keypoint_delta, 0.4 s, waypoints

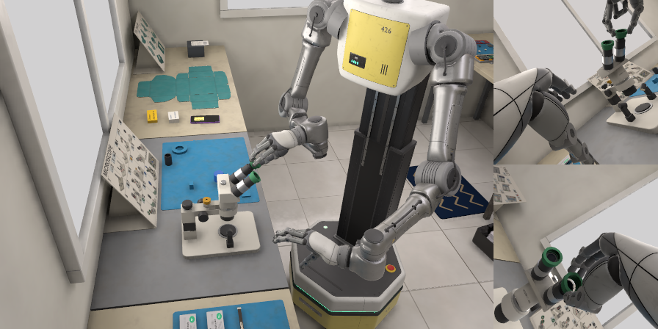R 42 842 1166, -75 66 -10, -49 -65 -58, 31, tips 14 25 134, 27 71 136, 7 74 135, -11 46 60. L 140 964 891, -69 67 27, 62 74 -25, 104, tips 9 10 133, 25 -112 135, 6 -113 135, -11 -113 131. Base. Camera 1891, 0 59 81, 100 -1 0

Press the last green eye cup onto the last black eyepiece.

R495504498493491492507510509t504534488i496481494m499483494r500500500 L500500500500500500500500500t500500500m500500500 B500500500
